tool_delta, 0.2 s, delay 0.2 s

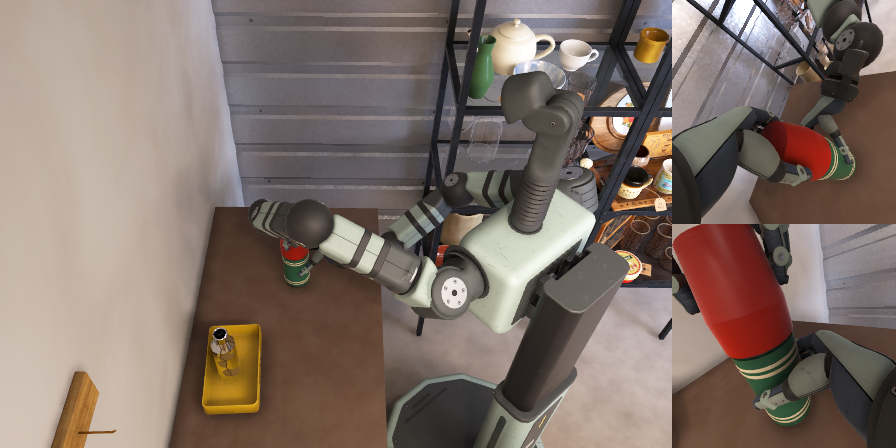R -107 1352 1039, -86 41 -31, -35 -1 94, 67, tips 12 -2 105, 18 80 107, 3 75 106, -10 75 103. L -105 1244 1033, 0 100 0, -52 0 -85, 61, tips 12 -3 104, 18 -76 105, 4 -78 105, -10 -73 102. Base. Camera 1425, 0 76 66, 100 0 0

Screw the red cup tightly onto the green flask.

R500500501500500500485t502526501i500494501m499488498r501498500 L499502502501500601485t502474498i499514500m500509500r501504500 B500500500
